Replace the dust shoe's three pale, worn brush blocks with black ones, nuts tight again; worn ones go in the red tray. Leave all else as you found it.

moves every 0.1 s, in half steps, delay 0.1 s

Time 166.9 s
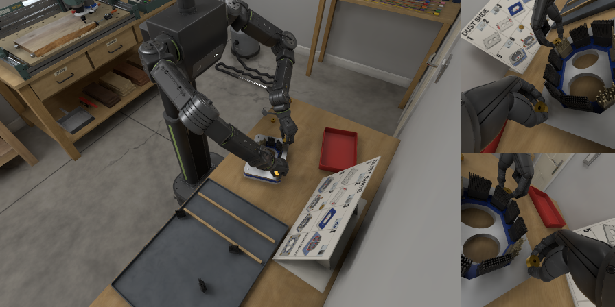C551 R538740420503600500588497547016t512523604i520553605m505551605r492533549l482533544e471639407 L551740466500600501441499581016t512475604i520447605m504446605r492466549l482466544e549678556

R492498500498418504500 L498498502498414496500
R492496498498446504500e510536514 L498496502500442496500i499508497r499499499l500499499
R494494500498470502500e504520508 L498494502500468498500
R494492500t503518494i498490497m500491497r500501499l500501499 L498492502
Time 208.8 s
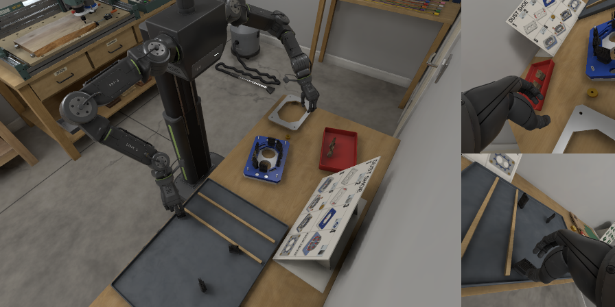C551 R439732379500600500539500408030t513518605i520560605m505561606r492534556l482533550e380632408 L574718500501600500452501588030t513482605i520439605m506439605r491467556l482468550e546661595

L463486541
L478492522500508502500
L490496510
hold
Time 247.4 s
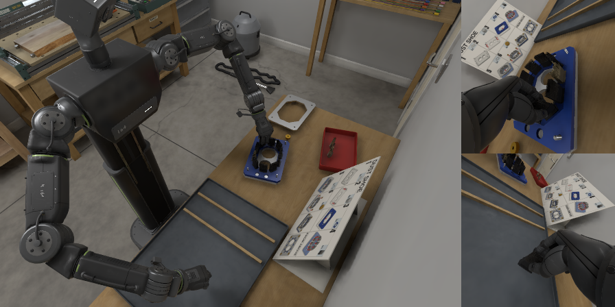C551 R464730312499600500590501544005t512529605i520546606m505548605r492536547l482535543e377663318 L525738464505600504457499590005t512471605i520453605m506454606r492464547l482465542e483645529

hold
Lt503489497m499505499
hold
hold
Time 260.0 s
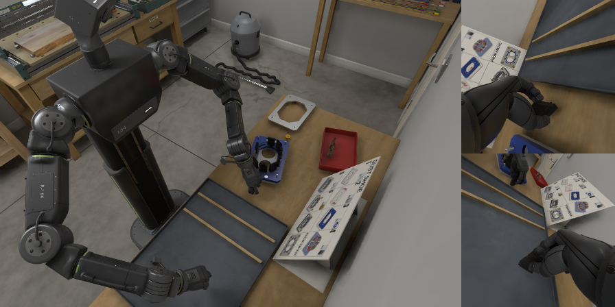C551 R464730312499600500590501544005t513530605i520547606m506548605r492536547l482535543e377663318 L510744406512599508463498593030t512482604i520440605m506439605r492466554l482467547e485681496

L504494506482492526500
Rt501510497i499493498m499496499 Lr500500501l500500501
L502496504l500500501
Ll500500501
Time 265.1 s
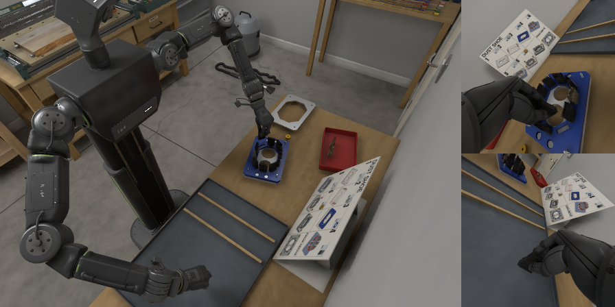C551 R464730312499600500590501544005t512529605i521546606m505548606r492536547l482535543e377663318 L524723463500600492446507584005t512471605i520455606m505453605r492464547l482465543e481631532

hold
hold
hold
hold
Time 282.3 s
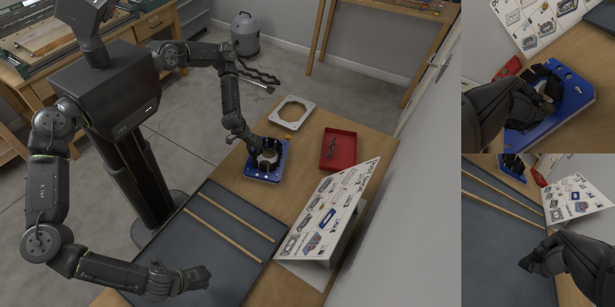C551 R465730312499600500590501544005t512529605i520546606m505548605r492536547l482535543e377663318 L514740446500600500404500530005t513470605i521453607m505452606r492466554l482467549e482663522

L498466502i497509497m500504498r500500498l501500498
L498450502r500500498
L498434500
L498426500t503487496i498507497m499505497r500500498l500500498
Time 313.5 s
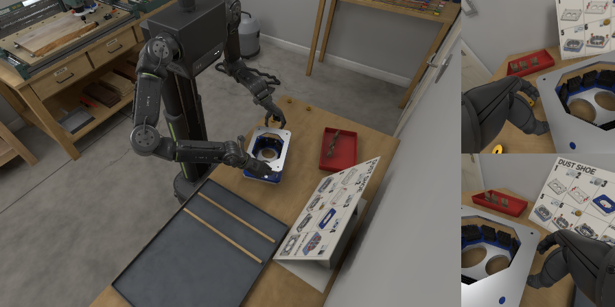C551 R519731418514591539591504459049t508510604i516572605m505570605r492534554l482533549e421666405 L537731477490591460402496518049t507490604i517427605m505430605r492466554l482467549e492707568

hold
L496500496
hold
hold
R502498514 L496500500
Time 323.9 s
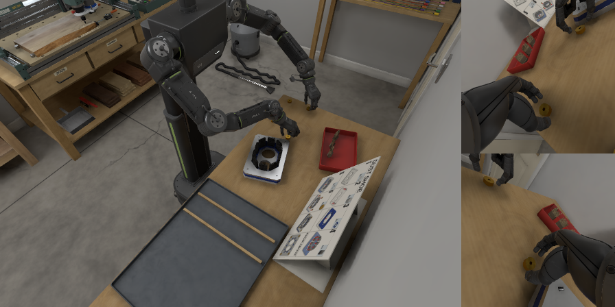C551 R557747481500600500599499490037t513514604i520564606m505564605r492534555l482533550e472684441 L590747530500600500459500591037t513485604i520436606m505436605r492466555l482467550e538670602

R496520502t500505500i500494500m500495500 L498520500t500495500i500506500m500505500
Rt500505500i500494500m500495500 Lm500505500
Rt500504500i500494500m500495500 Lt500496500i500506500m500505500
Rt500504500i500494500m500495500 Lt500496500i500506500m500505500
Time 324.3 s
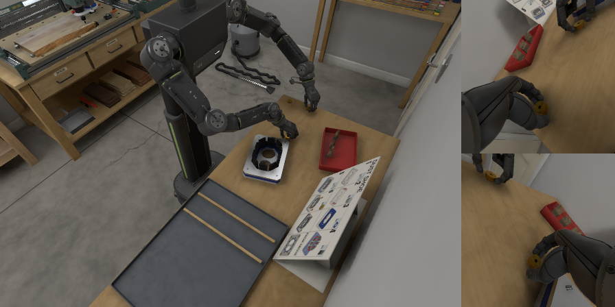C551 R556750481501600500599499490026t513519605i520557606m505559605r492534555l482533550e472685442 L590750530500600500459500591026t513481604i520442606m505441605r492466555l482467550e538672601

Rt500504500i500494500m500495500 Li500506500m500505500
Rt500504500i500493500m500495500 Lt500496500i500506500m500506500
Rt499500500i500498500m500495500 Lt500496500i500506500m500506500
Rt500504499i500497499m500499499 L498496500t500497499i500502499m500502499
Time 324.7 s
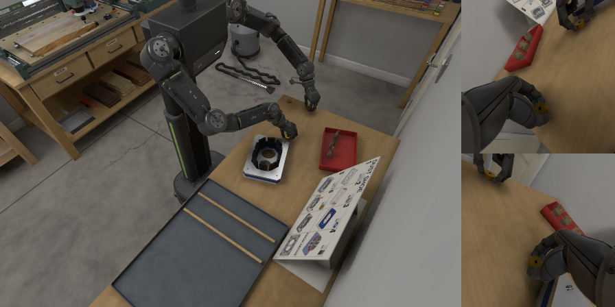C551 R556750481501600500599499490019t512521605i520552606m505554606r492534555l482533550e472685442 L590750530500600500459500591019t513479605i520448606m505447606r492466555l482467550e538672601

R496490498t501512497i499494498m500497498r500500499l501500499 L498488500t501489497i499504498m500504497r500500499l501500498
R496478498t502519495i499492497m500494497r500500498l501500498e506488490 L498478500t502482495i498507497m500506496r500500497
R498470498t502519494i498491497m500492497 L496470500t502482494i498508497m500508496l501500498
R498468500i498489496m499491496r500500498l501500498 L496468500t501482495i499509497m499509497r500500498l500500498
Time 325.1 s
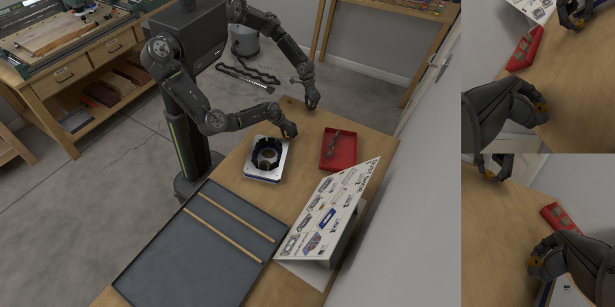C551 R556748481501600500599499490016t513524604i520551606m506554605r492534553l482533548e472684441 L590748530500600500459500591017t513477604i520448605m506447605r492466553l483467548e538670602

R498476500r500500498l501500498 L496474498i499510497r500500498l500500498
Rr500500498 Lr500500498l500500498
Rm500491497r500500498l500500498 Li498509497r500500498l501499498
hold
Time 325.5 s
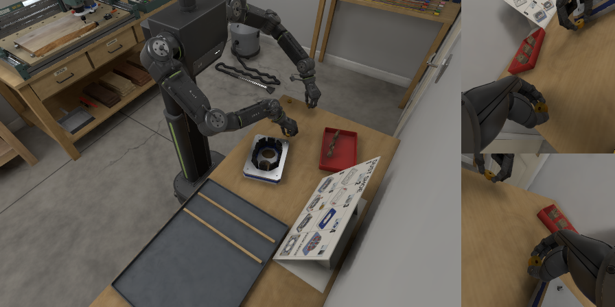C551 R556745481501600500599499490016t513524604i520551606m505553605r492534551l483533546e473683440 L590745530500600500459500591016t513477604i520449605m505447605r492466551l482467546e538669603

Rr500500498l500500498 Lr500500498l500500498
hold
Rr500500498l500501499
Lr500499499l500499499
R496486496 L492496494500498500500
R494466492 L486494480500494500500
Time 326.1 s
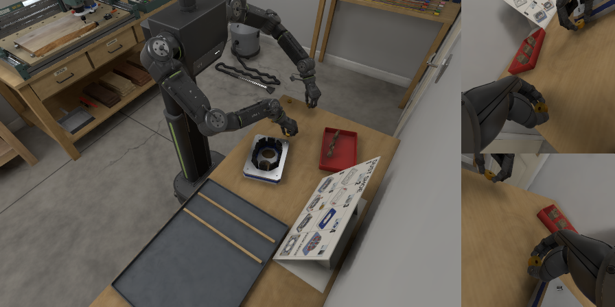C551 R556745481501600500599499490016t513524604i520551606m505553605r492534549l482534544e473683440 L590745530500600500459500591016t513477604i520449605m505447605r492466548l482466543e538669603

R492436482r500501499l500501499 L471492457500488500500r499499499l500499499
R487408470 L455490431500482500500
R481398444500486500500e485452424 L438486405500476500500
R470408417500464502500e468434399 L428482385500468498500
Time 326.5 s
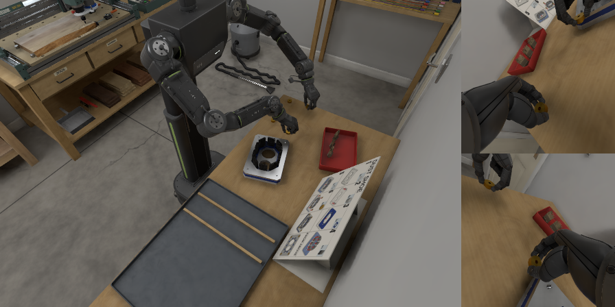C551 R556735478501600500599499490016t513524604i520551606m505553605r492535548l482534543e471679433 L586744524500600500453500588016t513477604i520449605m505447605r491465547l482465542e537673601

R460434387500438502500t502518494r499501499l500501500e450420381 L420480370500464498500
R451462363500420502500 L417476362500460498500
R445480347502410502500 L415476360500460498500
R445488339502408502500 L413476360498458498500
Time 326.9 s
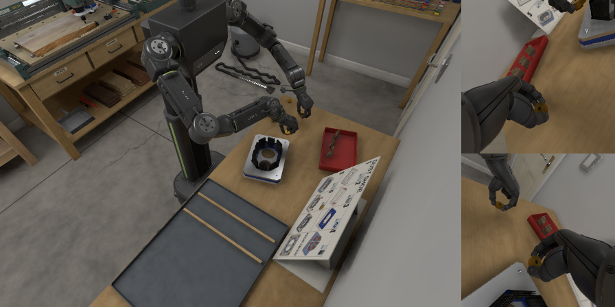C551 R550726462499600499598501521016t513524604i520551606m505553605r491536547l482535543e463667416 L574742504499600501438499578016t513477604i520449605m504447605r491465547l482465542e531688589

R449492335502408500500 L413476360498460498500
R451492335504406498500 L413476362498460498500
R455506347504414496500 L418478370500464498500
R460530371506432496500 L426480383500468498500e456534369
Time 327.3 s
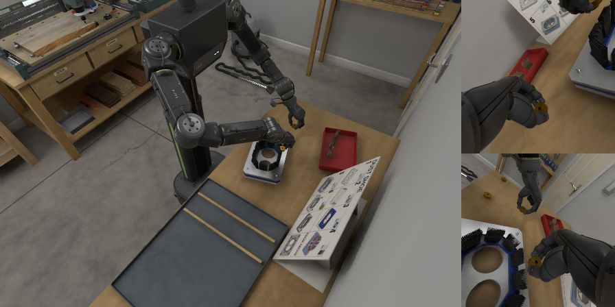C551 R542726436497600498576503565016t513524604i520551606m505553605r491536547l482535543e456660408 L561739482500600500423500563016t513477604i520449605m504447605r491465547l482465542e522699568

R466552405504454496500 L440484405500474500500
R475562436 L455488431500480500500
R483552462 L469490455
R492532482
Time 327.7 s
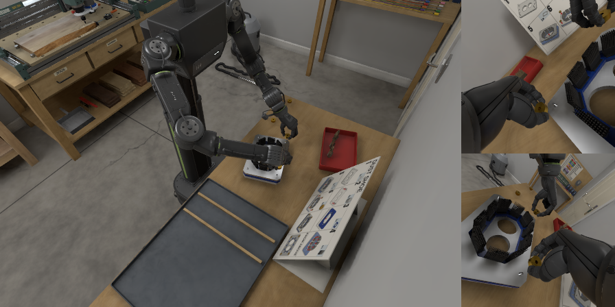C551 R537733421500600501558500582016t513524604i520551605m505553605r491536547l482535543e457665411 L552737468500600500414500552016t513477604i520449605m504447605r491465547l482465542e517702553

hold
L498498498498498500500
hold
hold
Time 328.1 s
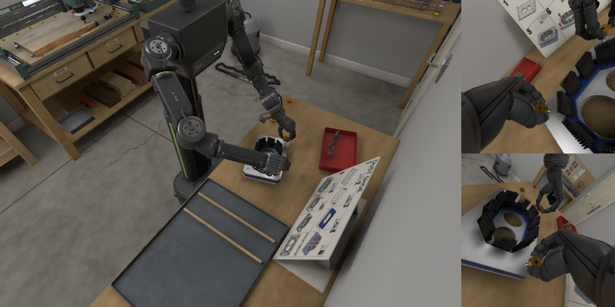C551 R536736420500600500557500582016t513524604i520551605m505553605r491536547l482535543e458666412 L551736465500600500414500550016t513477604i520449605m504447605r491465547l482465542e517702552

hold
R498498502
hold
R500498504 L500498506t500483494
hold
L502500506
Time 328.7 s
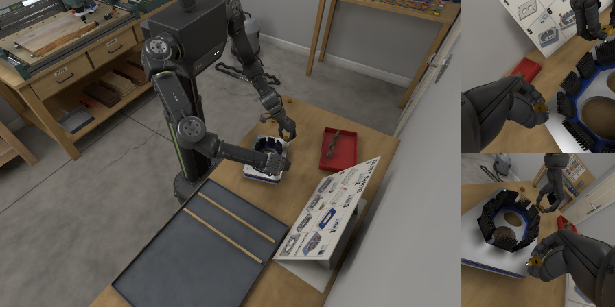C551 R537736420500600500557500582016t513524604i520551605m505553605r491536547l482535543e458666412 L551736465500600500413500550016t512476604i520449605m504447605r491465547l482465542e517702552

hold
hold
L498498502
hold
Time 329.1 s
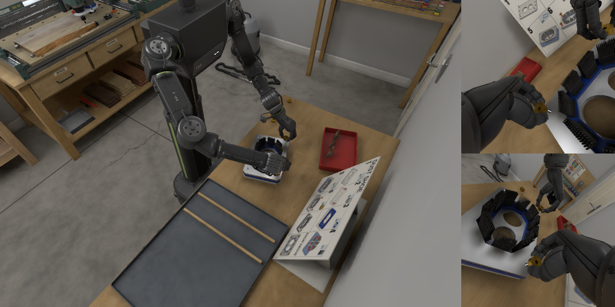C551 R537736420500600500557500582016t513524604i520551605m505553605r491536547l482535543e458666412 L551736466500600500413500550016t512476604i520449605m504447606r491465547l482465542e517702552

R498498504
R496500506 L498500498
R496502506 L498502496
R496504506 L500504494
R496504504 L500504496
R498506504 L500506498
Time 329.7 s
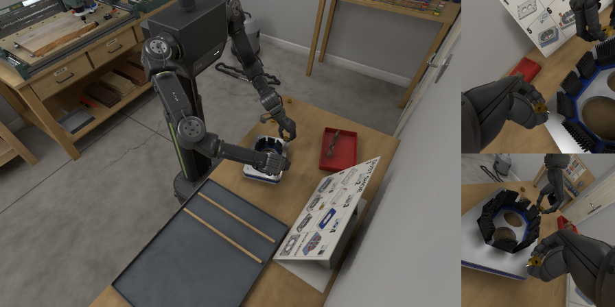C551 R536737420500600500557500582016t513524604i520551605m505553605r491536547l482535543e458666412 L551737465500600500413500550016t512476604i520449605m504447606r491465547l482465542e516702551

R498506504 L498506500
R498506504 L498508500t502483495
R498506504 L498508502
R498506502 L498508502
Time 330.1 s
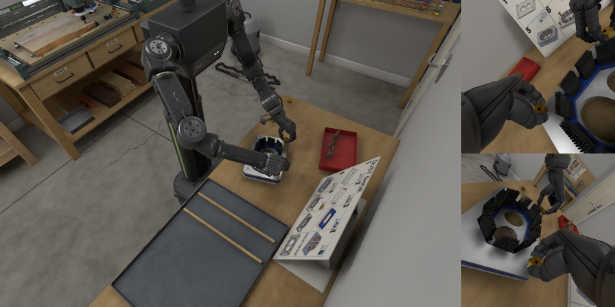C551 R536738421500600500557500582016t513524604i520551605m505553605r491536547l482535543e458667413 L551738465500600500413500550016t512476604i520449605m504447606r491465547l482465542e516702551

R498506502 L498506502
L498504502
hold
hold
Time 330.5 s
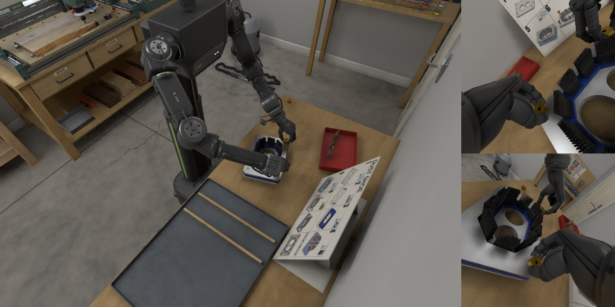C551 R536739421500600500557500582016t513524604i520551605m505553605r491536547l482535543e458667413 L551739465500600500413500550016t512476604i520449605m504447606r491465547l482465542e516702551

hold
R498500502500514500500 L500500502502514498500
R498500502500528498500 L500502502502528498500
R498500502500548498500t502517495i498491497m500491496e466494481 L500502502502548498500
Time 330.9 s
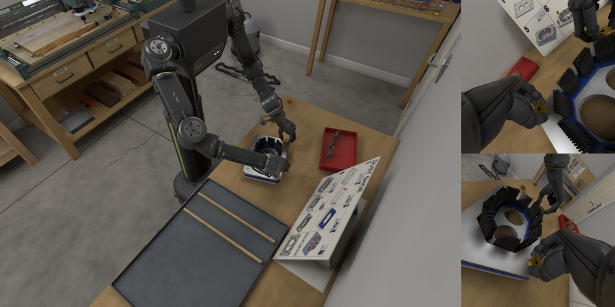C551 R536740420500600500561500579016t513524604i520551605m505553605r491536547l482535543e457667412 L551740465500600500416500554016t512477604i520449605m504447606r491465547l482465542e517702552

R498500502500562500500 L500500502500562500500
R498498502500570500500 L500498502500572502500t503483495i499507498
R498498502500574500500 L500498502500576502500
R498498502500576498500 L500496502498578502500
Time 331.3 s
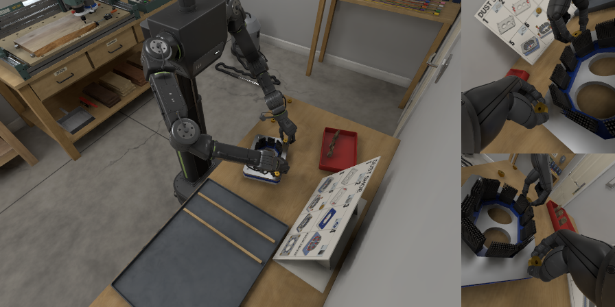C551 R536740420499600499584501554016t513524604i519551606m506553605r491536547l482535543e451665409 L551740465501600501440499580016t514477604i520449605m504448605r491465547l482465542e524699558

R498496502500576498500 L500498502498578500500
R498496504502576498500 L500498502498578500500
R498498504502576498500 L502498502500578500500
R498498504502576498500 L502496502500580502500t499484495i499508497
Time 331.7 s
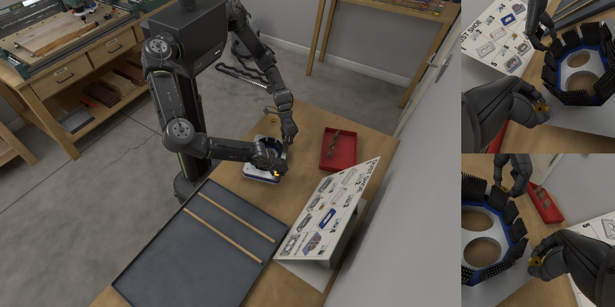C551 R536740420499600500599501516016t512524604i519551605m506554605r491536547l482535543e447664407 L551740465501600501477499597016t515477604i520449606m504448605r491465547l482465542e534693561

R500498504500578498500 L502496502500580502500
R500496502498578498500 L502496502498580502500
R500496502498580498500 L502496502498578502500
R500496502498580498500e507542528 L502496502498578502500t497484495m501507497
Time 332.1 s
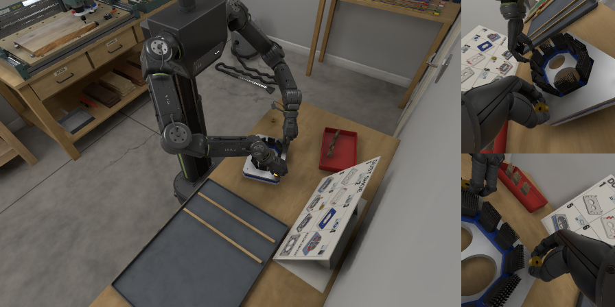C551 R537740421499600501597501476016t511524604i519550605m506554605r491536547l482535543e445670410 L551740465501600501519499598016t515477604i520449605m504448605r491465547l482465542e542686559

R500496502498580498500 L502496502500578502500
R500496502498578498500t505516495 L502496500500580500500
R500498502498576500500 L502496500500578500500
R500496504500564500500 L502496500498566500500
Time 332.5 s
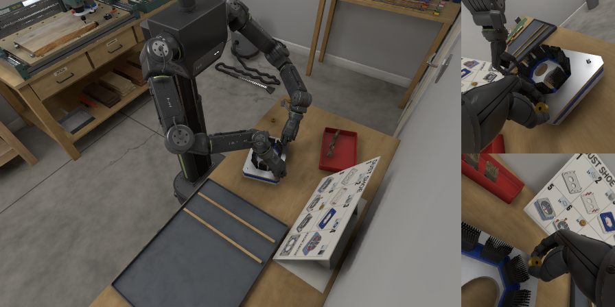C551 R537740420500600501579500439016t512524604i519551605m506554605r491536547l482535543e447676414 L551740465501600501557499582016t514477604i520449605m506447605r491465547l482465542e545683552

R500496504500550500500 L500496500498550502500
R500496504498532500500 L500496500500532502500
L500496500500518500500
hold
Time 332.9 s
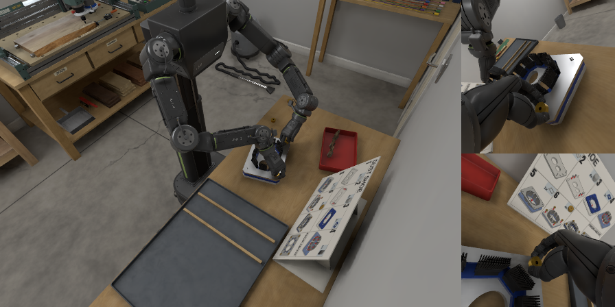C551 R537740420501600500564500423016t512524604i519550605m506554605r491536547l482535543e449679418 L552740465500600500573500568016t514477604i520449605m506447605r491465547l482465542e546681547

hold
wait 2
Rt502508498i500496499m499494498 Lt499492498i499504499m500504499
R498496504500498500500t499500500i500499500m500499500 L498496500500498500500t499500500i500501500m500501500
R498490504500494500500t500499500i500501500m500501500 L498490500500494500500t500501500i500499500m500499500
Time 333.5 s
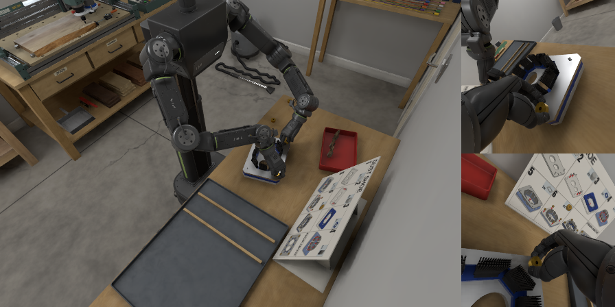C551 R537740420501600500563499423017t511523604i520551606m505555606r491536547l482535543e450679418 L552740465500600500574500567018t514478605i521449606m506447606r491465547l482465542e546681546

R498484504500486502500t501499500i499502500m501501500 L498484502500486500500t500501500i500498500m500498500
R498478504500474502500t501498500i499502500m500502500 L498478502500474500500t500501500i500498500m500497500
R498474502500456500500t500497500i500503500m500502500 L498474502500456500500t500502500i500497500m500497500
R496476500500420500500t500497500i500507500m500504499r500500502l500498502e469454455 L498478504500420498500t499503500i500493500m500495500r500500501l500501503
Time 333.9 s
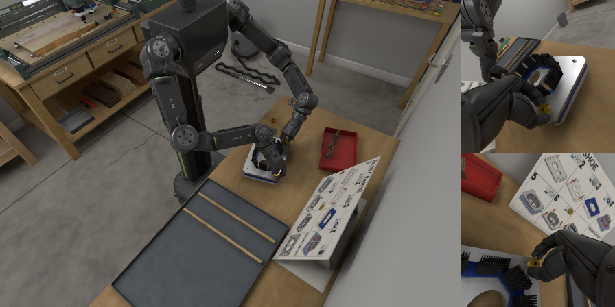C551 R537737421500600500572500430022t512521604i519554606m506557606r491536547l482535543e448677416 L552737465500600501566499575023t514480605i521446606m506444606r491465547l482465542e546681550

R494480498502386500500m500502499r500499503l500499502e467434443 L498480504500386498500t499501500i499494500r500501505
R492484498502368500500i501504500r500499506l500498505e477420442 L498486504498368498500l501502505
R490488496502364500500r500499505l500500503 L498486502496366500500m499499500r500501502l500500503
R492490494502370498500r500500503l500500502 L498490500494370500500r500500502l500500503
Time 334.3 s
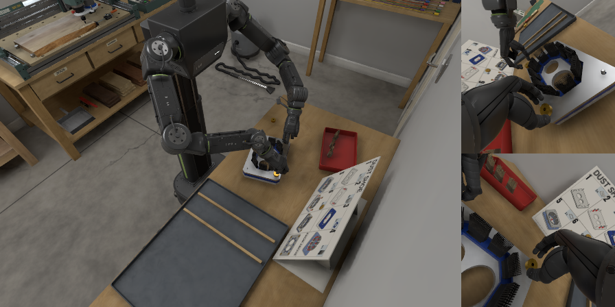C551 R536736421498600500599502486028t512519604i520560606m506560605r491534553l481533547e444667407 L552735465501600503510497599029t513481605i520440606m506440606r491466552l482467547e544685560

R498492490502378496500r500500502l501500501 L498494498494376498500
R504492490502384494500l501500501 L500498498496378498500
R506498492502376494500l500500501 L500504500498372496500r500500502
R504504500504362496500r500500501l500500501 L500510502498360496500l501500501
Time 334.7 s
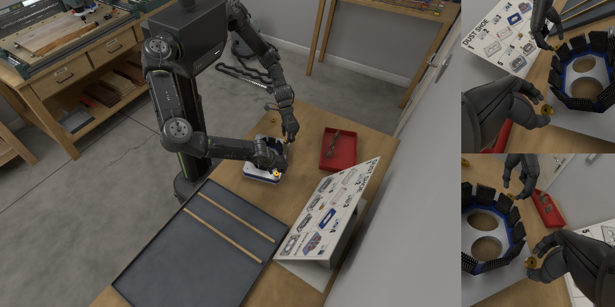C551 R535735419497600499588503548028t512519604i520560606m506560605r491534554l482534548e449661406 L552735465499600501448499585029t513481605i520440606m505440606r491466554l482466549e533694560

R502512506506382494500 L500518504500382496500
R502518510506420494500r500499501 L498524504500420496500r500500501
R500520508t501500500l500500501 L498524504l500501501
R498518506t501501500i500497499m500499500l501499501 L496520504t499498500i500502500m500502500
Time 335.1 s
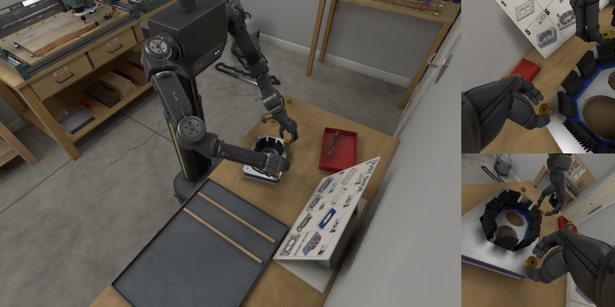C551 R536738420500600501553499585028t512519604i520560606m506560605r491534556l482533549e459666413 L552738465500600500413500549029t513481605i520440606m505440606r491466555l482467550e521700552

R498512504t500505500i500493499m500495500 L498512502t499494500i500506500m500506500
Rt500505500i500494500 L498508502t500494500i500506500
Rt500505500i500496500m500495500 L498504502500500500500t500495500i500506500m500506500
Rt500499500i500495500m500495500 Lt500499499i500503499m500502499
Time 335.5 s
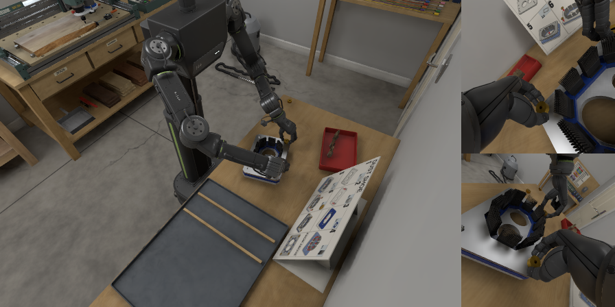C551 R536740420500600501551499586020t513522605i520554605m506555605r491533556l482533550e460667414 L552740465501600500412500547020t512477605i520445606m505445606r491466555l482467550e520700552

R500500502498510500500t500502500i499499500m500499500 L498502502500510500500t501493498i499505498m500504498l500500499
R498500502500524500500t501509498i499496499m499498499r500501499l500500499 L498502502500524500500t501486496i499508498m500507497r500500497l501500498
R498500500500548500500t501517496i499495498m499496498r500500497l500500498e464494477 L498500502500548500500t502483495i499510497m500509497
R498500500500572500500t502519494i499492497m499493497 L498500502500572502500m500508497l501500498e559472543
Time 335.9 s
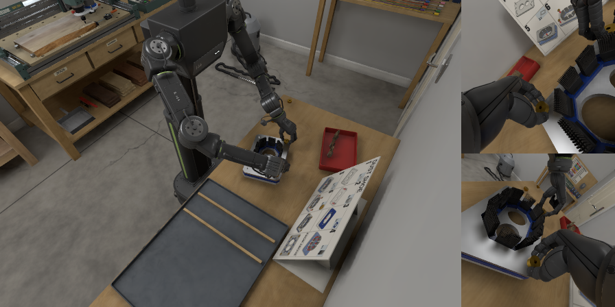C551 R536740420500600500559500580018t512523605i520553605m505554605r491534555l482533549e458667412 L552740465501600500417500556017t513475604i521446606m505446605r491466553l482467549e522700554

R500498502500592500500t502516495m500494497l501500498 L500500504500592502500i498509497r500500498l501500498
R500498502500602500500t502516495i498491497m500492497r500500498l501501498 L500500504500602502500r500500498l501500498
R500498502502604498500t501516495r500500498e463474473 L500500504500604502500r500500498l500500498
R498498504502602498500r500500498l500500498 L500500502500604502500
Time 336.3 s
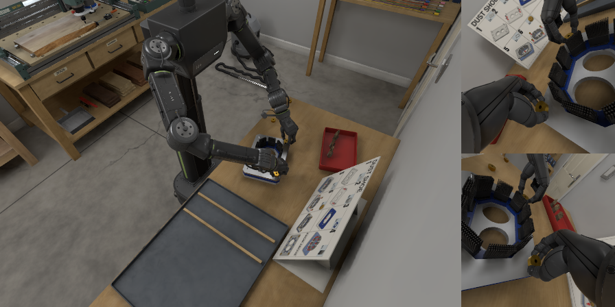C551 R536740420498600499591502542017t513524604i520553605m505554605r492533552l483533547e450662407 L552740465501600501454499589017t513475604i520446605m505445605r492466551l483467546e533693560

R500498504502602496500r500500498l500500498 L500500502500602502500r500500498l500500498
R500498504502604496500r500500498 L500498502500604502500
R500498502500608496500 L500498504498604502500
R500498500500610496500t504516495m500491497r500501498l500501499 L500498504498606502500t501485495r500499498l500499499
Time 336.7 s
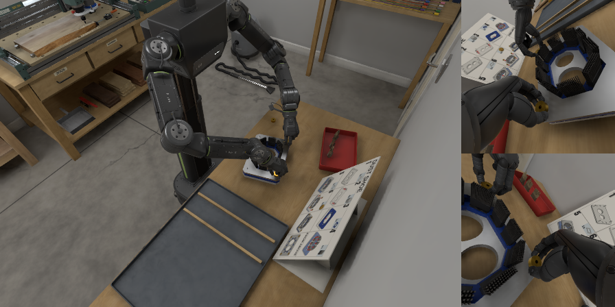C551 R536740420498600501599502489016t510524604i520552605m505554605r492533550l482533545e445667408 L552740465501600502508498600017t513475604i520446605m505446605r492466549l482467545e544684560

R500498498498610496500 L500498504498606502500
R500498498498610498500 L500498502500606502500
R500498500498596498500 L500498502498594502500
R500498500498576500500r500501499l500501499 L498498502498572502500
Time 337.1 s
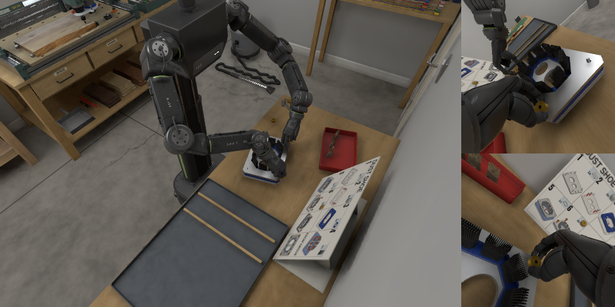C551 R536740420500600501579500438016t512524604i520552605m506554605r492534548l482534544e447676414 L552740465501600501559499581016t512474604i520446605m505445605r492465548l482466544e548679552

R500498502498550500500 L498498502498546502500
R498498502 L498498502500526500500
R498498502
hold
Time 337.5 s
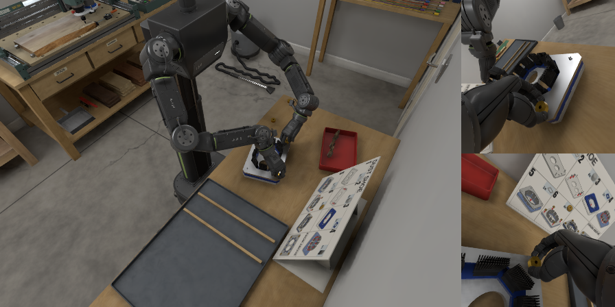C551 R537740420501600500564500423016t511523604i520551605m505554605r492535548l482535543e449679417 L552740465500600500574500567017t512475604i520446605m505445605r492465548l482466544e548678547

Rt504515496i499494499m499493497r500501499
Rt504513497i499496499m499494497
Rt503512497 Lt502486496r500499499l500499499
Rt501506499i500498499m500497499 L498498502500498500500t501493498i499504499m500504499
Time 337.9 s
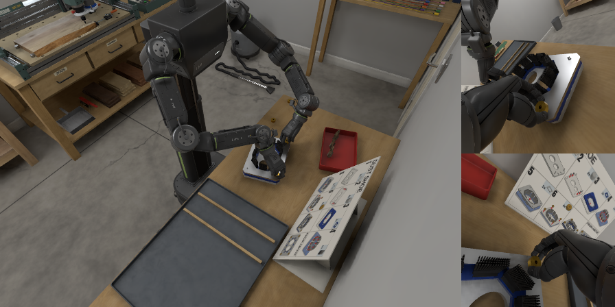C551 R537740420500600500563500423017t512523604i520552605m505554605r492536547l482535543e449679418 L552740465501600500574499567017t512475604i520446605m505445605r492465547l482466543e548678547

Rt499500500i500499500m501500500r500499500 Lt499500500i500499500m500499500r500501500l500500501
R498494502500496500500t499499500i500501500m501501500e504490494 L498494504500496500500t500501500r500501501l500501501
R498488502500490500500t500499500i500501500m500502500 L498488504500490500500t500501500i500498500m500498500
R498480502500480500500t500498500i500502500m500502500 L498480502500480500500t500502500i500498500m500498500
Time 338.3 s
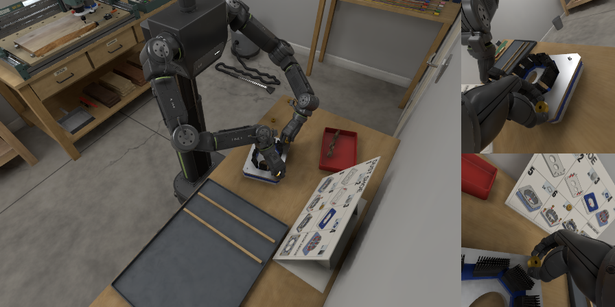C551 R537739420500600500565500424020t511521605i520553605m505556605r492535547l482535543e449678417 L552739465500600501573499568021t512476604i521443606m505443606r492466548l481466544e548678547

R498474502500466500500t500497500i500503500m500503500 L498474502500466500500t500503500i500497500m500497500
R498474502500436500500t500496500i500504500m500503500 L498474502500436500500t500503500i500497500
R496478502500398500500t501499500i500505500m500503500r500500503l500499503 L498480502500398498500t500503500i500498500r500500502l501500501
R494484500500372500500r500499503l500499502 L496484500498374498500r500501503
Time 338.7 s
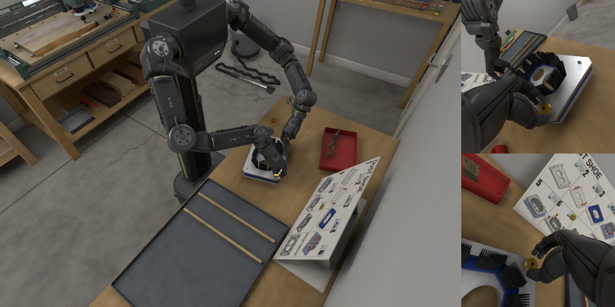C551 R537736420499600500583501445027t512518605i520557605m505559605r492535548l482535544e446674412 L553736466501600502551498586027t512479604i521440606m505440606r492466549l482466544e549678554

R492486500502364500500r500499506l500498505 L494486498496366500500l501501504
R494488498502368498500r500500504l500500503 L492488496494368500500m501500499r500499504
R496492494502378496500r500500502 L494492496494376498500r500499503
R502494492502384496500r500500503l501499502 L498496498496380498500i499500500r500500503
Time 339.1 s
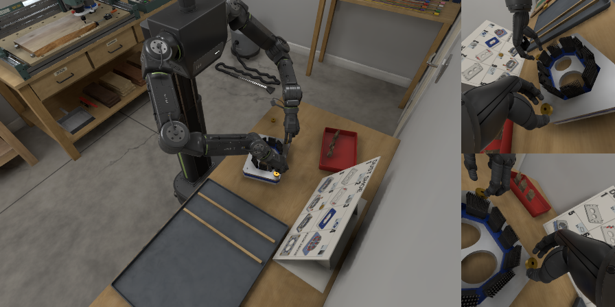C551 R535735421497600500599503513028t512519605i520560606m505560605r492534553l482534548e445663406 L552735465500600502484498599028t512480604i521440606m505440605r492466553l482467548e544684562

R504496492502384496500l501499502 L500500500496380496500l500500501
R504502498502370496500 L500506500498368496500l500500501
R502508504504370496500l500500501 L500514502498368496500r500500501l500500501
R502516508506402494500 L500520502498400496500l500500501
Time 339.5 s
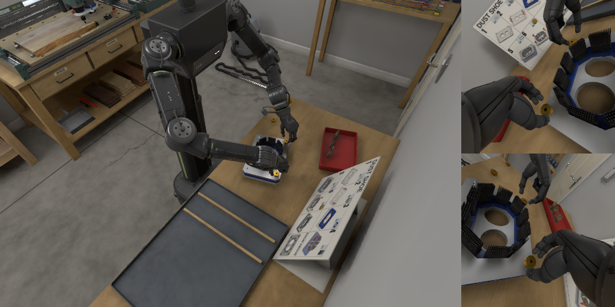C551 R536736419498600498571503570028t512519605i520560606m505560605r492534555l482533550e453664409 L552736465499600501427499568028t512480604i520440606m506440605r492466555l482468549e531695557

R500520508506442496500 L498524504
R498520506 L498524504
R498516504t500505500i500495500m500496500 L498518504t501497500i500505500m500503500
Rt500506500i500494500m500495500 Lt501495500i500506500m500504500
